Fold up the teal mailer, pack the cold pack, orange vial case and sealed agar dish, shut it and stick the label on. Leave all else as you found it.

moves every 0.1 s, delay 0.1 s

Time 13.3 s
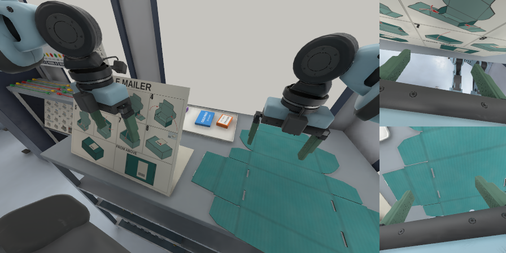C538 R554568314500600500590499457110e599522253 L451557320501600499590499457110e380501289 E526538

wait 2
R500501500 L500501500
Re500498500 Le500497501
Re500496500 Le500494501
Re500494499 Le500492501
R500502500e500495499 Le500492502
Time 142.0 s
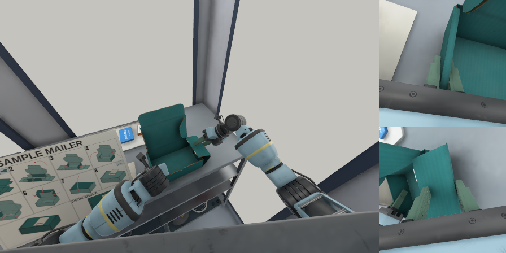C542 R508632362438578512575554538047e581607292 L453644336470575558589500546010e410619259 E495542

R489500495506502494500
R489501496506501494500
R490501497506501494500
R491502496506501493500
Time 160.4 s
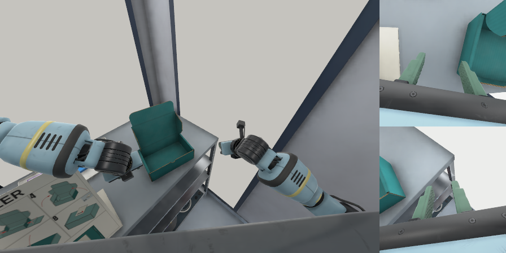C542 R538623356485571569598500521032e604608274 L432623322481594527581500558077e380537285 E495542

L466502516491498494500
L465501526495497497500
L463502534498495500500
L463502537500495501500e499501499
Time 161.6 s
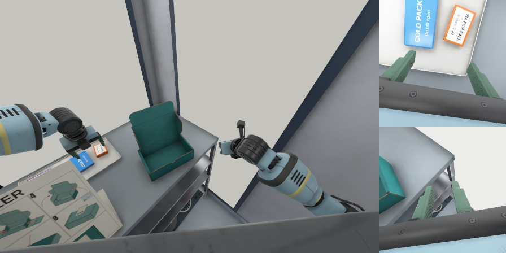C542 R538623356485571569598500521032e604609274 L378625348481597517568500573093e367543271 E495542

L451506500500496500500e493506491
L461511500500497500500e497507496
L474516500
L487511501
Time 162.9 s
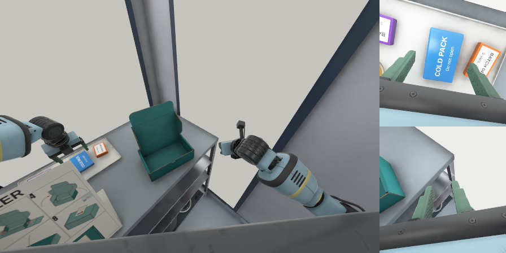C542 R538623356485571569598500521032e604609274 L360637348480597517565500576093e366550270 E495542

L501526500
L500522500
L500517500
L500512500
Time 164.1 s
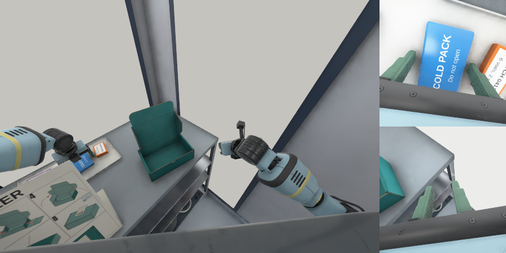C542 R538623356485571569598500521032e604608274 L360647349480597517564500576093e369554273 E495542

hold
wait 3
L500499500
hold
hold
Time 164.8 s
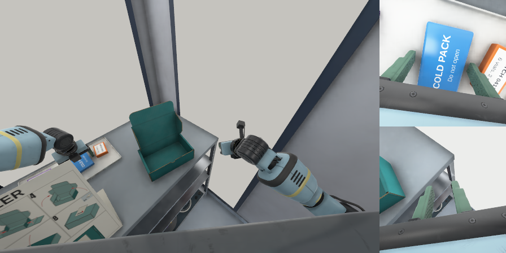C542 R538623356485571569598500521032e604608274 L360647349480597517564500576093e369554273 E495542

hold
L499500500500500500497
hold
L500500499500499500497
hold
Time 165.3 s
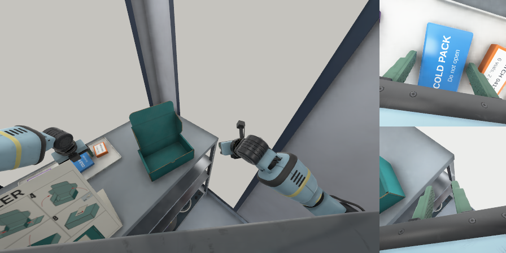C542 R538623356485571569598500521032e604609274 L360647348480597516564500577087e369554273 E495542

L500500500500500500497
hold
L500500500500500500497
hold
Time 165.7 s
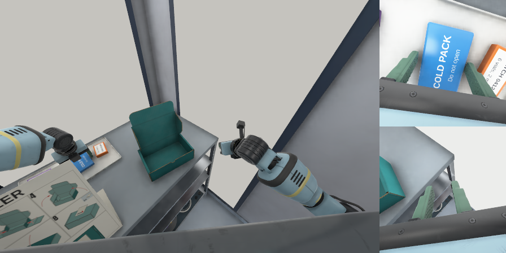C542 R538623356485571569598500521032e604609274 L360646348480597516564500577081e369554273 E495542

L500500500500500500497
hold
L500500500500500500497
hold
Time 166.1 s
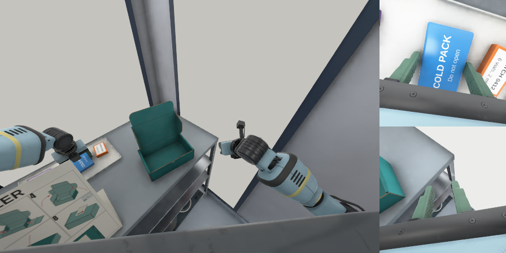C542 R538623356485571569598500521032e604609274 L360646348480597517564500577075e369554273 E495542

L500501500500500500497
hold
L500500500500500500497
hold
L500493500
L500479500
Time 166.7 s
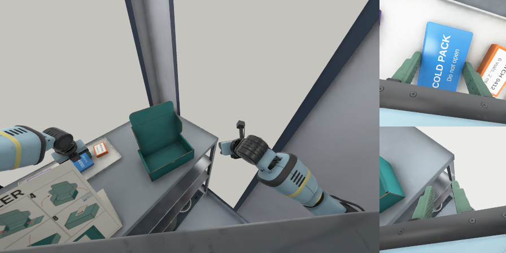C542 R538623356485571569598500521032e604609274 L360646348480597516564500577075e368554273 E495542

L501464501
L504454500
L513456500500501500500e494479492
L527464500500502500500e498481497
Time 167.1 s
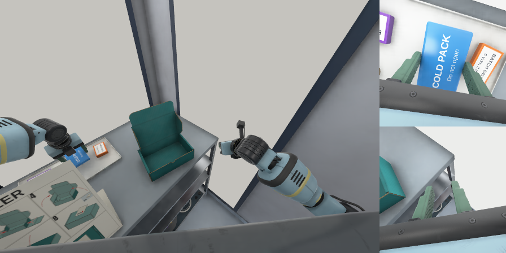C542 R538623356485571569598500521032e604609274 L361630348480597517564500577075e365546268 E495542

L539476500500503500500e502486502
L546484500500504500500e505490507
L549491500500505500500e508493511
L550493500500505500500e510494514
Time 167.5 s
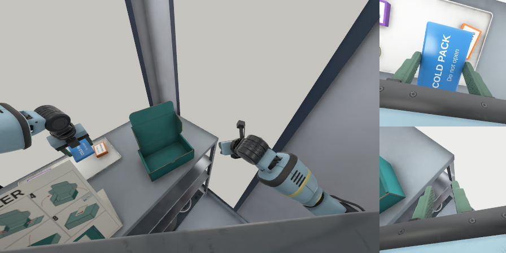C542 R538623356485571569598500521032e604609274 L379621348481597518568500573075e367541271 E495542

L550492498500504500500e510493513
L550494492500504500500e510494512
L548494485500505499500e507494508
L543495476500505499500
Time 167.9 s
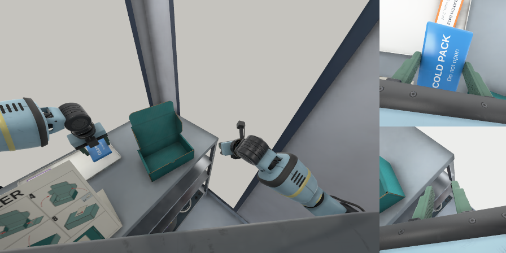C542 R538623356485571569598500521032e604608274 L401618346482596519573500568075e371538275 E495542

L539498468499505500500
L537497465500505500500
L536498465500505499500
L537500467500505499500e506496506
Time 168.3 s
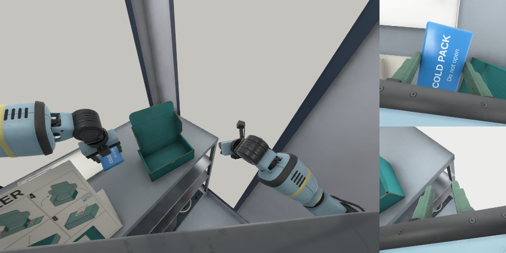C542 R538623356485571569598500521032e604609274 L418616333483596520578500563075e371537276 E495542

L541501475500505499500e515495516
L545503487500504500500e525498526
L547506501499502500500e533502533
L548506513499502500500e539504534
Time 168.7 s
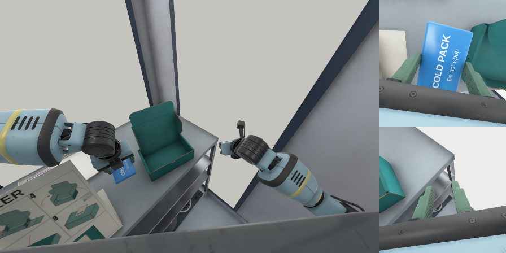C542 R538623356485571569598500521032e604609274 L436617324485596522582500557075e381536286 E495542

L545507520e540506532
L543506525e540506527
L540507529500501499500e540508524
L537503535e539507519
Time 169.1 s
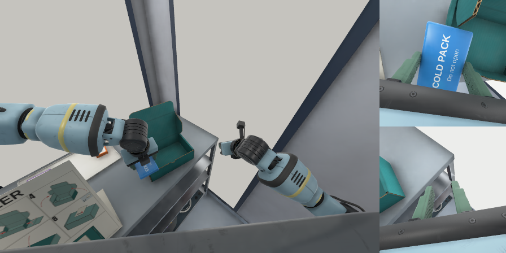C542 R538623356485571569598500521032e604608274 L458620336485597521583500556075e399539299 E495542

L533504537e539509517
L532502539501500500500
L528503536
L523502530
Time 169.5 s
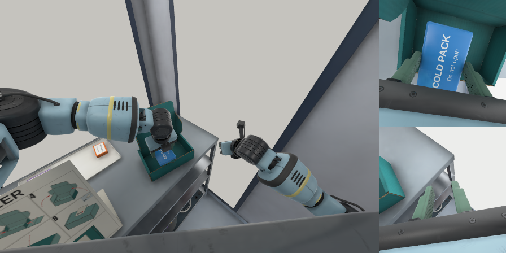C542 R538623356485571569598500521032e604609274 L471622352486597521583500556075e416543305 E495542

L515501520
L506500509
hold
hold
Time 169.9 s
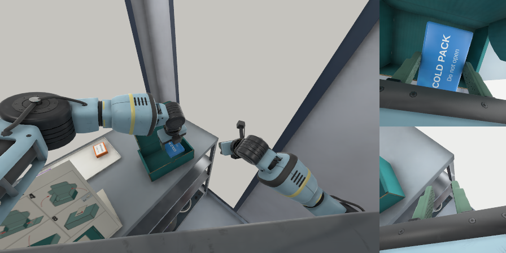C542 R538623356485571569598500521032e604608274 L475622357486597521583500556075e422545306 E495542

L499500500
hold
L499501500
L499509501
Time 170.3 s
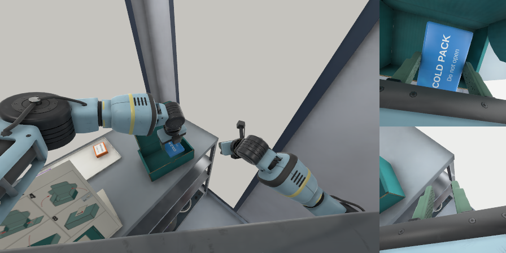C542 R538623356485571569598500521032e604609274 L475623357486597521583500556075e421545306 E495542

L498519502
L498529503e506515501
L498533504e508518501
L498533504e508520500
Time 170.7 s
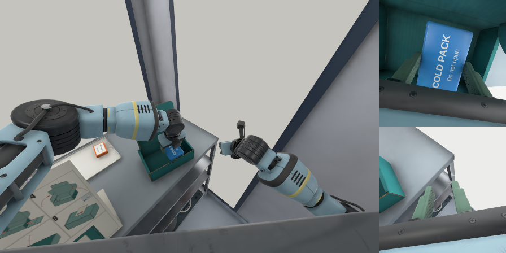C542 R538623356485571569598500521032e604609274 L474636359486597521583500556075e423552307 E495542

L497531504e507519500
L498524504
L498518503
L498512502
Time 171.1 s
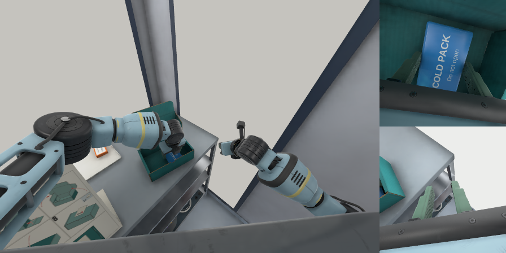C542 R538623356485571569598500521032e604609274 L473645360486597521583500556075e426559306 E495542

L499510500
L501506500
hold
hold
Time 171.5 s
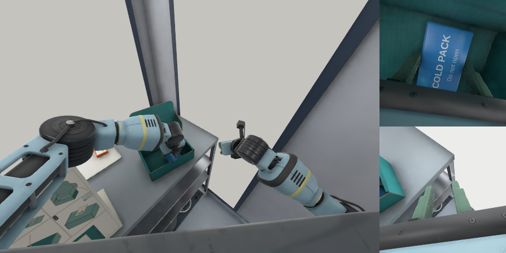C542 R538623356485571569598500521032e604609274 L473647361485596522583500556075e427560307 E495542

hold
L500500501500500500500
hold
hold
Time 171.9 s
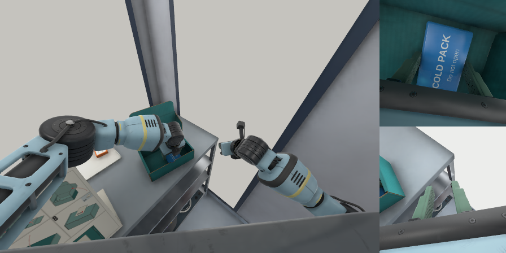C542 R538623356485571569598500521032e604609274 L473647360485596522583500556075e427560306 E495542

hold
hold
L500500500500500500511
hold
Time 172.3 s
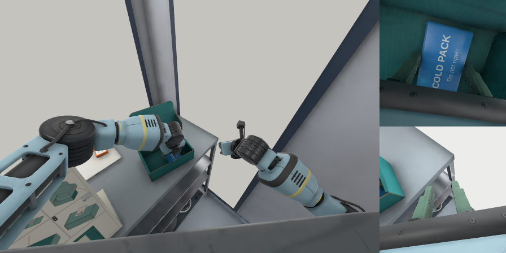C542 R538623356485571569598500521032e604609274 L473647361485596522583500556083e427560306 E495542

hold
hold
L500497499
L501486499
L502473497
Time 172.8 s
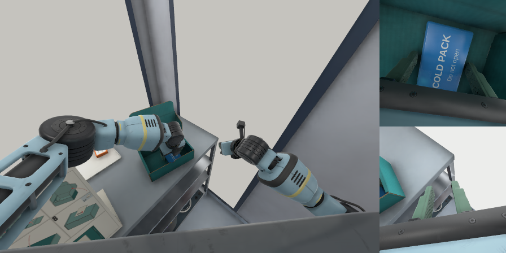C542 R538623356485571569598500521032e604609274 L473646360485596522583500556086e426559306 E495542

L504462493
L506457488e491471500
L505458483e489470499
L499465477e483474497
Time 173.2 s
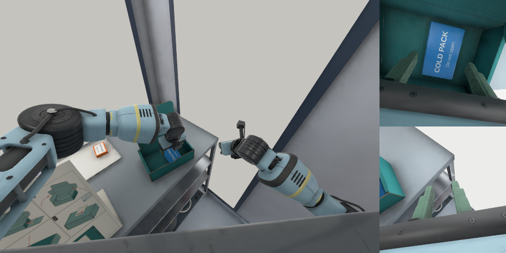C542 R538623356485571569598500521032e604608274 L475629357485596522583500556086e421547307 E495542

L484481469499500500500e472482493
L471492465e462486489
L465496464e458489486
L462497465e457492483
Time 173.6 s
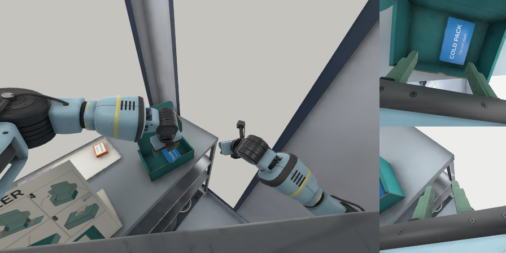C542 R538623356485571569598500521032e604609274 L467621343485596522583500556086e407541302 E495542

L461494469e458491480
L458495472e458492476
L456495475e458494473
L455494478e458494469
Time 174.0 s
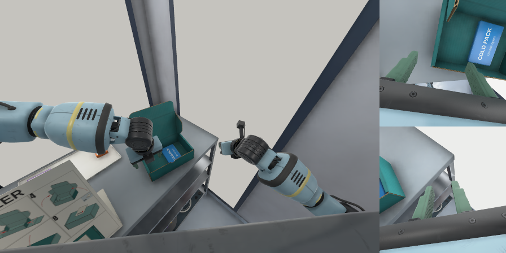C542 R538623356485571569598500521032e604608274 L447619329485596522583500556086e388537292 E495542

L453495483e459496466
L453496492e463498466
L455498509500499500500e474500473
L458500524
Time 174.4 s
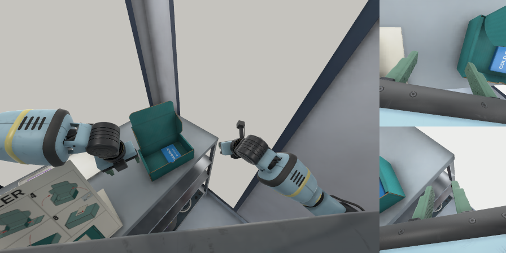C542 R538623356485571569598500521032e604609274 L430617324486597522583500556086e373536278 E495542

L463501534500499500500
L465503536499498501500
L465504536
L464505535
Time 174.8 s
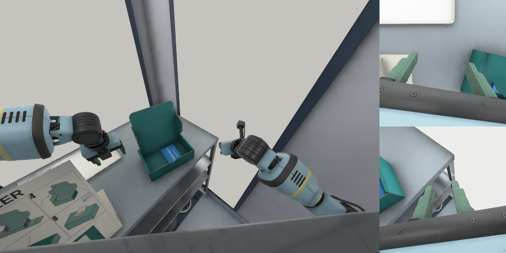C542 R538623356485571569598500521032e604609274 L411618340485597521582500558086e371538275 E495542

L462506533
L460507532e503504505
L461508531500499500500
L461508531
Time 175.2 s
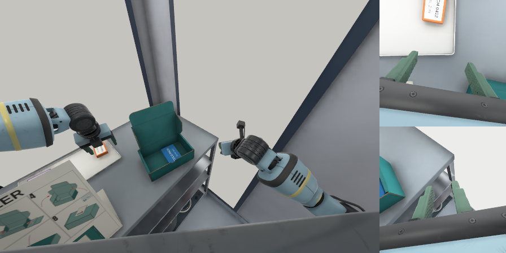C542 R538623356485571569598500521032e604609274 L394621354485597520581500558086e372541277 E495542

L461510530501499501500
L464514527
L474518520
L484517513500500500500
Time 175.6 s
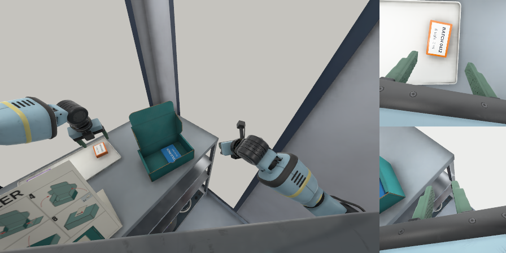C542 R538623356485571569598500521032e604609274 L380625364485597521581500559086e376547282 E495542

L493511506
hold
hold
hold
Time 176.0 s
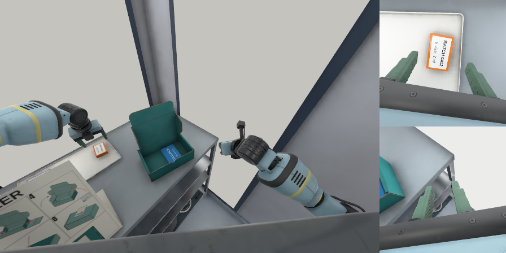C542 R538623356485571569598500521032e604608274 L377629367485597521581500559086e377549283 E495542

L498509501500499500487
L496518502500497500500
L496525502500496500500e509512507
L496527503500497500500e511514508
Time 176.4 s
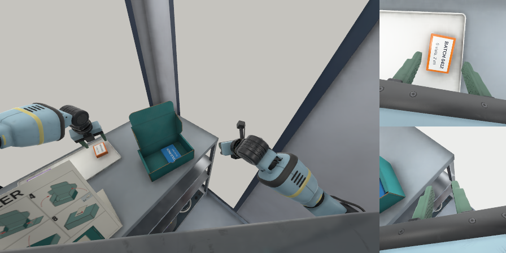C542 R538623356485571569598500521032e604608274 L376634367484597520579500561073e380553285 E495542

L497526502e510515506
L499524500
L500516500
L500512499
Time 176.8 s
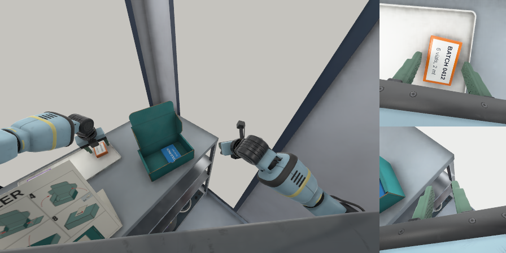C542 R538623356485571569598500521032e604609274 L375645368484597520578500563073e383559288 E495542

L500506500
hold
hold
L500500500500499500497
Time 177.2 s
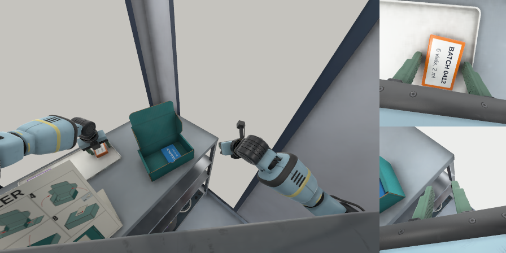C542 R538623356485571569598500521032e604609274 L375647368484597520578500563073e383560288 E495542

hold
L500500500500500500497
hold
L500500500500500500497
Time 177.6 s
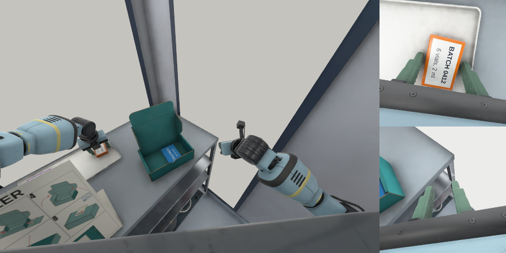C542 R538623356485571569598500521032e604609274 L375647368484597520578500563067e383560288 E495542

hold
L500500500500500500497
hold
L500500500500500500497
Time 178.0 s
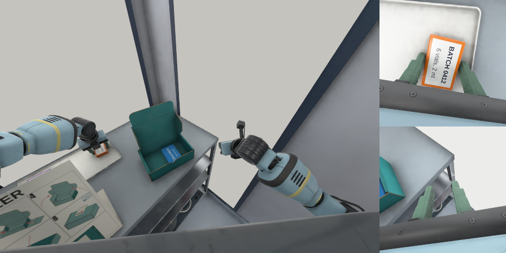C542 R538623356485571569598500521032e604609274 L375647368484597520578500563061e383560288 E495542

hold
L500500500500500500497
hold
L500500500500500500497
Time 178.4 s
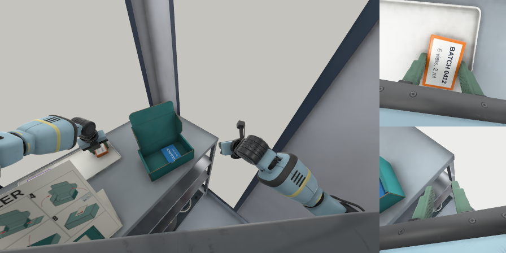C542 R538623356485571569598500521032e604609274 L375647368484597520578500563055e383560288 E495542

hold
L500498500
L499485500
L500468500
L503456498
L508453495e487470490
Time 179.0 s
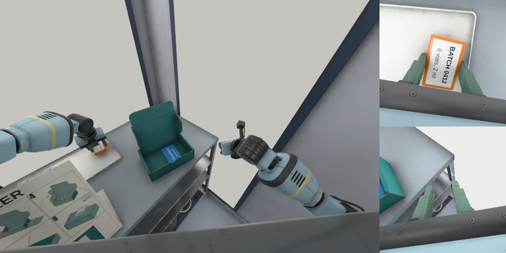C542 R538623356485571569598500521032e604608274 L375638368484597520578500563054e379553285 E495542

L519460486e486470487
L531472477500501500500e485476484
L538483471e487483485
L541489468500501500500e490487488
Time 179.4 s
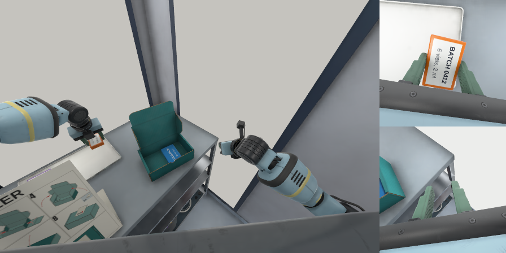C542 R538623356485571569598500521032e604609274 L388622359484597521578500562054e373542279 E495542

L542492468500502500500e493489491
L542492468e496491494
L542493467499501500500e498492496
L541494466499502499500e500493498
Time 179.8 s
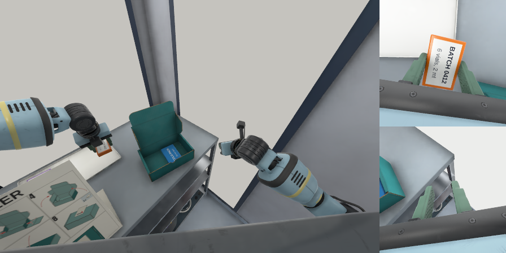C542 R538623356485571569598500521032e604608274 L404618346484596521579500561054e371538276 E495542

L540496463
L538496461500502500500
L539498463500503500500
L541499468e511496513
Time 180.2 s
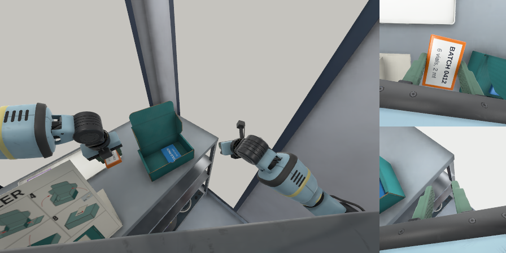C542 R538623356485571569598500521032e604609274 L421617331484596521581500558054e372536277 E495542

L546502481499502499500e522497524
L550505496e533500533
L550507511e540503535
L546508521e542506533
